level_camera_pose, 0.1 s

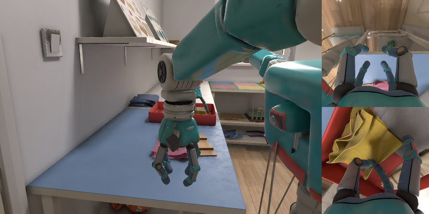R 181 319 1186, -1 100 0, 17 0 99, 0, tips 0 -8 120, 76 0 122, 0 5 118, -75 0 122. L 36 251 421, 1 100 -1, -82 0 -57, 43, tips 0 29 123, 28 0 123, 0 -28 123, -28 0 123. Base. Camera 371, 0 24 97, 100 0 0
R545580546499600500517500599000t500500500i500500500m500500500r500500500 L509563355501600499418500443043t500500500i500500500m500500500r500500500 B500500500

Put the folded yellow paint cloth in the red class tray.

R546581549500600500518500598000t500514490i499500500m500481486 L509563355501600499418500443044t500501500m500499500
